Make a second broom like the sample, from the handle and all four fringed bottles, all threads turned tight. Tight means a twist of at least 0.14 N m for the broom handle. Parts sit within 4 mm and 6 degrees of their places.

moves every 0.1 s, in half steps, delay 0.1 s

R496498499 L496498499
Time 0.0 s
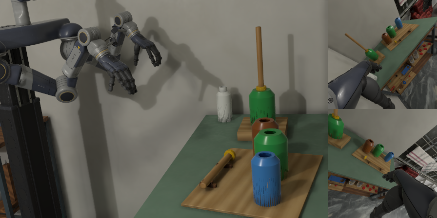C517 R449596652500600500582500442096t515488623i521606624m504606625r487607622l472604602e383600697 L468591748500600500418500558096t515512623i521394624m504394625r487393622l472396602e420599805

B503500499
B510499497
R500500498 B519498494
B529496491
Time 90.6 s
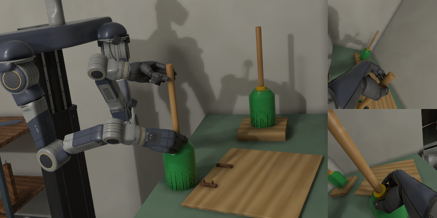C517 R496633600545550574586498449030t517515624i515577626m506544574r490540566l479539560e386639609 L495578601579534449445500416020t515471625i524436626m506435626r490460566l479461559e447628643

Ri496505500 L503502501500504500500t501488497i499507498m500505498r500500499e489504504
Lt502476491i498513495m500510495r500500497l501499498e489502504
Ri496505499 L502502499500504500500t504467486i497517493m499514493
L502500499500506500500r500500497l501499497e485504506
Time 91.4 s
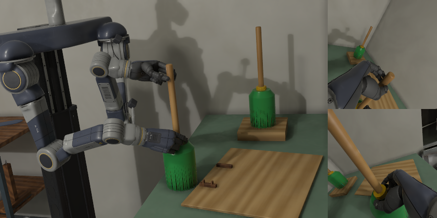C517 R495634600545550574586498449030t517516624i515578626m506544574r490540566l479539560e386639609 L495578601565535432428500431016t515469624i523437626m505437625r490460561l479460555e443633652

L514504508501572502500r500499497l500499498
L513504506501562502500
R498536501i496505499 L512504504500556500500
L511504502500554500500r499499498l500499498
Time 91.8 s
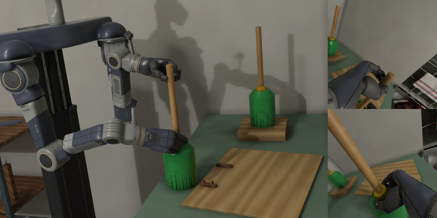C517 R495634600545550574586498449030t517516624i515578626m506544574r490540566l479539560e386639609 L496578602523535409403500475016t515469624i523438626m505437625r490459558l479459553e447637661

L513502501501552502500
Ri496504500 L513502499501552502500
L514504499500558500500r500498499
L514504499500562500500
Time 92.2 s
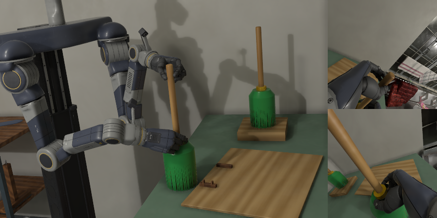C517 R495634600545550574586498449030t517516624i515579625m506544574r490540566l479539560e386639608 L496578602491535407400500510016t515469624i523438626m505437625r490458556l478458551e453636660

L516504496501566502500
L516502492501576502500
Ri496503500 L515502490500582500500e593460490
L513502490500584500500e601460516
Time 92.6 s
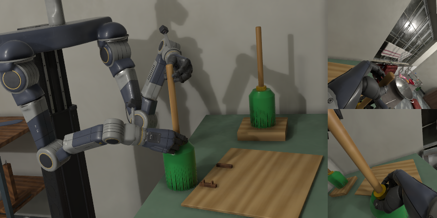C517 R495634600545550574586498449030t517516624i515578625m506544574r490540566l479539560e386639608 L497578601441535427423500563016t514469624i523438626m505437625r490457556l478458551e472628655

L513502489500584500500e600454525
L509502486500584500500e595444523
L508502486501580502500e588434517
L506502487503570501500e576432513
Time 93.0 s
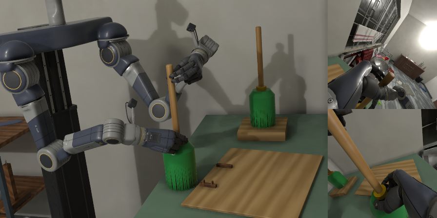C517 R496634600545550574586498449030t517516624i515578625m506544574r490540566l479539560e386639608 L497579601409535477476500597016t515469624i523438626m505437625r490457556l478458551e492617659

L504500488500560500500e572428519
L502500489500554500500e569420529
L501502491500544500500e564414526
L502502493500534500500e549418522
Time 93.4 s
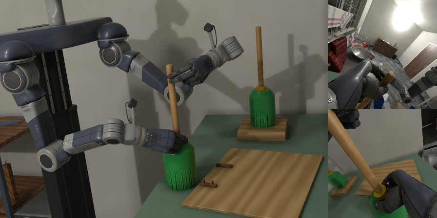C517 R496634600545550574586498449030t517515624i515578625m506544574r490540566l479539560e386639608 L497579600408534520521500598016t515469624i523438626m505437625r490457556l478458551e507600664

L502502495502518499500
L503502497
L501502497500500500500
hold
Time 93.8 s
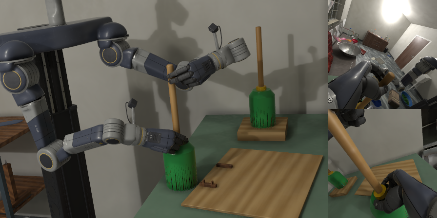C517 R496634600545550574586498449030t517516624i515578625m506544574r490540566l479539560e386639608 L498579600411534531533500595016t515469624i523438626m505437625r490457556l478458551e510593664

Lt501478492i499512496m500510496e504496505
L502502499502498499500t500493498i500504499m500503499
Lt500501500i500499500m500499500e504494511
L499502498500496500500t500502500i499498500m500498500
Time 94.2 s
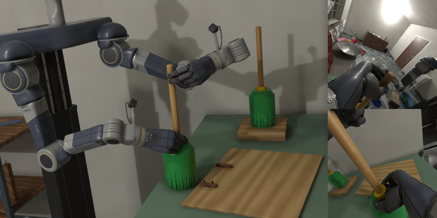C517 R496634600545550574586498449030t517516624i515578625m506544574r490540566l479539560e386639608 L498579600411534530532500595018t515470624i524437626m505436625r490457556l478458551e511592666

L500500500500494500500t500503500i499497500m500497500
Rt484499499 L501500502500482500500t500504500i499496500m500496500e500518534
L502500506502464499500t500504500i500496499r500501502l501502503
L500502511502442499500m501499500r500502506l500502505
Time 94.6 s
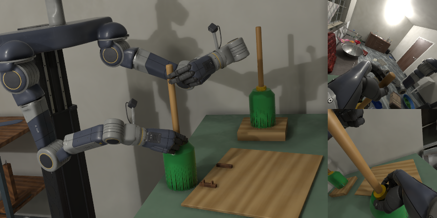C517 R496634600545550574586498449030t517515625i515577625m506544574r490540566l479539560e386639608 L498579600408534521522500598026t515474624i523433626m505432625r490457556l478459551e511596674

Rt484500498 L500502515500424500500i501499500m501500500r500501504l500501504
L498500516500416500500r500501506l500500502
L495498515500414500500r500501505l501500502
L492498512499414498500
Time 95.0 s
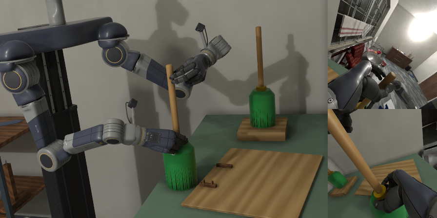C517 R496634600545550574586498449030t517515624i515578625m506544574r490540566l479539560e386639608 L498579601412535468465499594029t514475624i523431626m506432625r490459563l478460556e500614695

L488498509499416498500l500500502
L488500507500422500500r500500501l500500502
L487500505500428500500
L488500503500434500500
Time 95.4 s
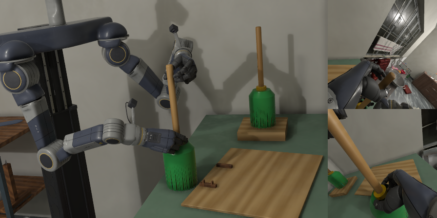C517 R496634600545550574586498449030t517516624i515578625m506544574r490540566l479539560e386639608 L497579602442535427422500562029t514476624i524431626m506432625r490460565l478460558e490623702

L492500501500438500500l501500501
Rt483500499 L494502500500440500500
L493502498502440499500
L492502497502440499500
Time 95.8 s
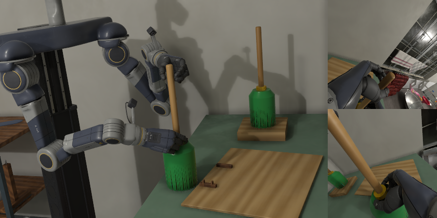C517 R496634600545550574586498449030t517516625i515578625m506544574r490540566l479539560e386639608 L496579602487535407401500513029t514476624i524431626m506432625r490460566l479461559e487627693

Ri495503500 L492502497500440500500
Rt483499498 L494500496500448500500
L495500493500458500500
L497500493500462500500e466504408
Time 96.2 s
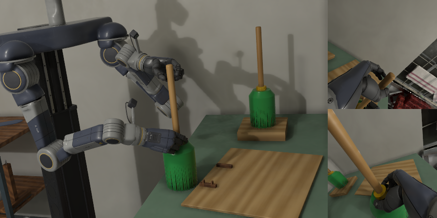C517 R496633600545550574586498449030t517516625i515578626m506544574r490540566l479539560e386639608 L496578602525534409404500473029t514476624i524431626m506432625r490460566l479461559e493621672

Ri496504500 L495500493502464499500e409540409
Ri496504500 L493504494503462501500e385546420
L496506495503458501500e388532432
Rt484499498 L496506495502454499500e396518444
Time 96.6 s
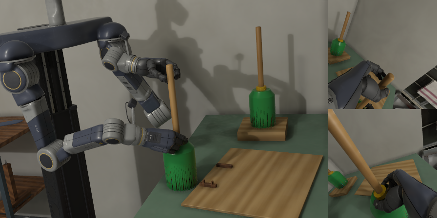C517 R496633600545550574586498449030t517516625i515578626m506544574r490540566l479539560e386639608 L495578602549534420415499448029t514476624i524431626m506432625r490460566l479461559e471629654

L497504493502454499500e407506448
L497502493502454499500e417496453
Rt484499498 L497500493500454500500e426490458
L498502494500466500500e445488470
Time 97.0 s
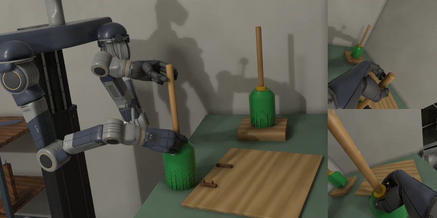C517 R496633600545550574586498449030t517516624i515578626m506544574r490540566l479539560e386639609 L495578602573534442438500422029t514476624i524431626m506432625r490460566l479461559e452628644

hold
L502502499500496500500
hold
hold
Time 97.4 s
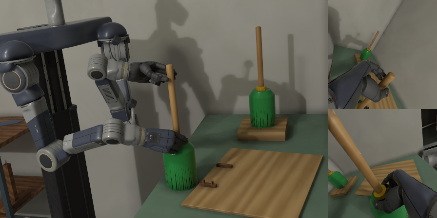C517 R496633600546550574586497449030t517516624i515578626m506544574r490540566l479539560e386639609 L495578601580534450447500415029t514476624i524431626m506432625r490460566l479461559e449628643

Rt483499498i496504499 L502498499500502500500t501495500i500506500m500505500e494500500
L504496500498504501500e487500499
L503496501i500506500m500505500e487502501
L502500499500504500500t500496500i500507500m500499500e488502503
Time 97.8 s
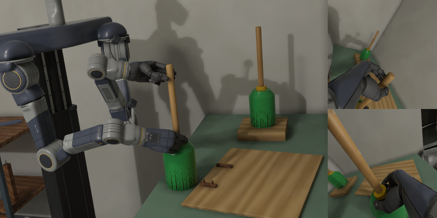C517 R496634600545550574586498449030t517516624i515578625m506544574r490540566l479539560e386639609 L495578601579534449446500416022t515472624i524435626m506435625r490460566l479461559e448628643

Lt500496499i500504499m500503499e486504503
L502500499500504500500t501484495i499509496m500509496r500500498l500500498
Ri496503500 Lt503473489i497515494m499514494r500500497e489502504
L502500499500506500500t503470487i497517493m499515493l500500497
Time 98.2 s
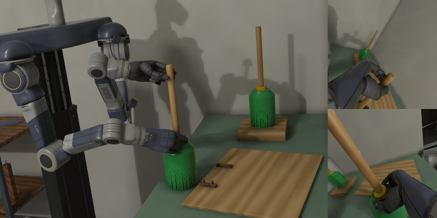C517 R496634600545550574586498449030t517516624i515578625m506544574r490540566l479539560e386639609 L495578601577534447444500417018t515469624i524437625m507436625r490460565l479460558e445628643

L501500504500518500500i497517494m499515494r500500497e478512520
L504502505500534500500t504471488r500500497l501499498
L509502507500554500500r500500497l501499498
L514504508500568500500i498518493r500500497l500499498
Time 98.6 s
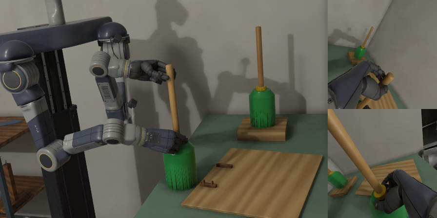C517 R496634600545550574586498449030t517516624i515578625m506544574r490540566l479539560e386639609 L495578601566534433429500430016t515468624i523437626m506436625r490460561l479460555e443632650

L514504508500568500500
Ri496503500 L513502506500564500500r500499497l500500498
Rt483500499 L511502502500560500500
L511502502500556500500l500499498
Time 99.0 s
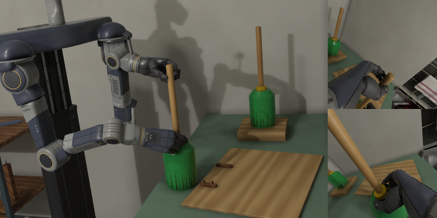C517 R496634600545550574586498449030t517516624i515578625m506544574r490540566l479539560e386639609 L496578602526534410404500473016t516469624i525438625m506437625r490459558l479459553e447636660

L513502499500554500500r499499499
Ri496502500 L512502497500554500500
Rt483499498 L512502497500556500500
L512502497501558502500r500499499l500500499
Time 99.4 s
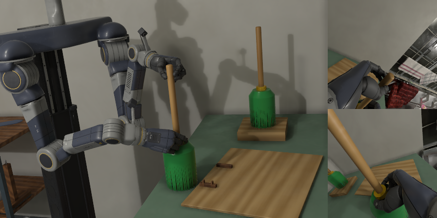C517 R495633600545550574586498449030t517516625i515578625m506544574r490540566l479539560e386639608 L496578602493535406400500508016t516469624i525438625m506437625r490458557l478458552e453636660

L513502495501566502500
Rt483499498 L514502492498574501500
L513500490498578501500e583464487
Rt483499498i497502500 L511500489500578500500e592464511
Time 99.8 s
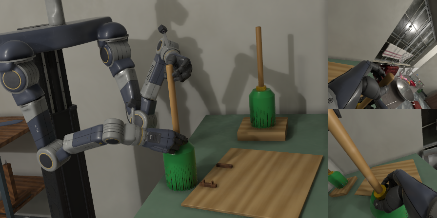C517 R496633600545550574586498449030t517516625i515578626m506544574r490540566l479539560e386639608 L497578601444534425420500560016t516469624i525438625m506437625r490457556l478458551e470629654

L511500489500578500500e594460526
L508500488500578500500e590454527
L506500489501564502500e573456523
Ri496503500 L505500490501548502500e554462517
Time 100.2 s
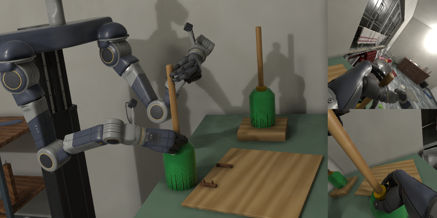C517 R496634600545550574586498449030t517515624i515577626m506544574r490540566l479539560e386639608 L497578601412535468466500594016t516469624i525438625m506438625r490457556l478458551e489620659

L502500493500530500500e535472512
R495534504 L503500497500516500500
L501500497501508502500t502469487m500512495e514492508
Le511494511
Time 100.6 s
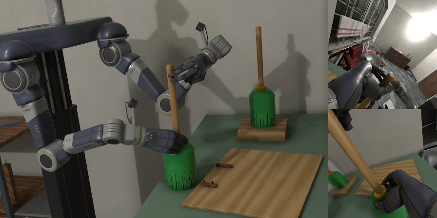C517 R496633600545550574586498449030t517515624i515578626m506544574r490540566l479539560e386639609 L498578601407534485484501599016t516470624i525438625m506438624r490457556l478458551e494616661

L499500498500502500500
hold
hold
Ri496503499
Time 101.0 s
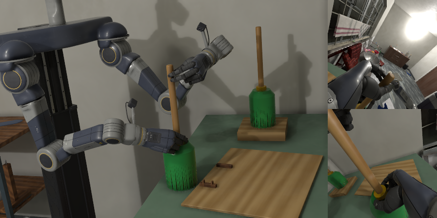C517 R496633600545550574586498448030t517516624i515578626m506544574r490540566l479539560e386639609 L498578601407534487486501599016t516470624i525438625m507438624r490457556l478458551e495615662

hold
L501498497500512500500e515486500
L502498495500524500500e527472502
L502500495500530500500e530464499
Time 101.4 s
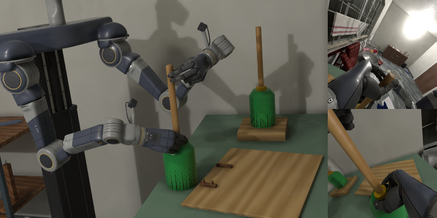C517 R496634600545550574586498449030t517516624i515578625m506544574r490540566l479539560e386639609 L498578600406534495495501600016t516470624i525439625m507439624r490457556l478458551e498613662

L500500496500530500500e529462497
R496534501t483500498 L500500496500530500500e532458498
L500500496500530500500t501468486m499510497e534452504
Ri496503500 L500500496500524500500e529456508
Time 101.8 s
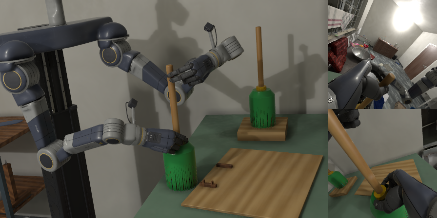C517 R496634600545550574586498449030t517515624i515578625m506544574r490540566l479539560e386639609 L498578600407534516517501599016t517470624i524439625m507439624r490457556l478458551e504604663

L501500497500514500500
L502500499500508500500e511482502
Ri496503501 Le510486503
hold
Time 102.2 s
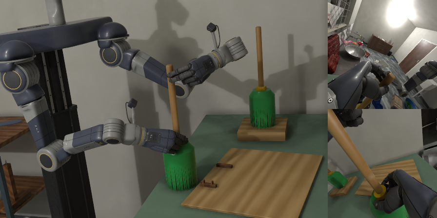C517 R496634600545550574586498449030t517515624i515578625m506544574r490540566l479539560e386639609 L498578600409535522523500597016t517470624i524439625m507439624r490457556l478458551e507599664

L500500500500502500500
hold
Rt483501498
Ri496504499
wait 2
L498498501
hold
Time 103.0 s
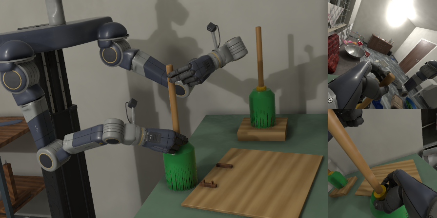C517 R496634600545550574586498449030t517515624i515578625m506544574r490540566l479539560e386639609 L498578600409535522524500597016t516470624i524439625m507439624r490457556l478458551e507599664

Li497515495m499509497
hold
Lt500467485
Rt483502498 Lt500479493i498510497m500506498
Lt500496499i500502499m500501499e505496507
L500500500501500502500t501501500i500499500m500499500
L501500502501498502500t500502500i500498500m500497501e507496512
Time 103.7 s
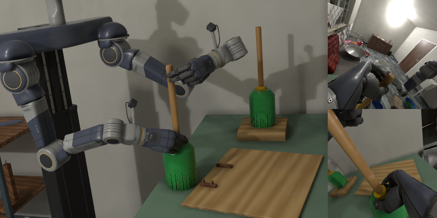C517 R496634600545550574586498449030t517515624i515578625m506544574r490540566l479539560e386639609 L497578600409535522524500597018t516471625i524438625m506439624r490457556l478458551e507599664

L501500502500494500500t500503500i500497500m500497501e504500522
R496532501 L501498504500484500500t500505500i500495500m500495500r500501501l500501501e504508537
L500500506500470500500t500504500i500495500m500494500r500503503
L501500508500452500500t499501500i500497500m500496500r500502506l501502505e485548570
